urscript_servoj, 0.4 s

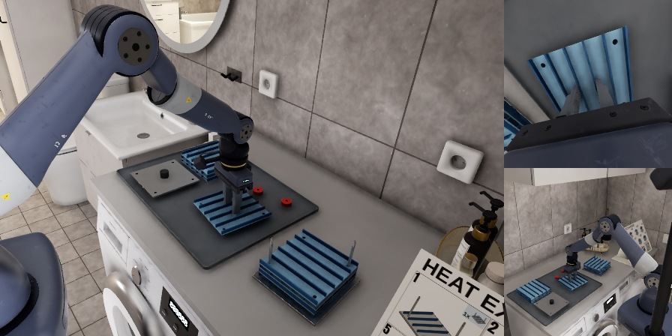R joints -17 58 68 0 55 10, 586 157 35, -1 0 -100, -11 99 0, 32. Torso joints 588. Base. Camera 239 -547 618, 42 75 -51, 88 -47 5
servoj([-0.2894, 1.0153, 1.1798, 0.0001, 0.9513, 0.1763])
rq_move(181)
set_torso([0.588])
set_base([0.000, 0.000, 0.0000])

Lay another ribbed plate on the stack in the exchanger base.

servoj([-0.1803, 0.9071, 1.1731, -0.0012, 1.0658, 0.0270])
rq_move(255)
set_base([0.000, 0.000, 0.0001])
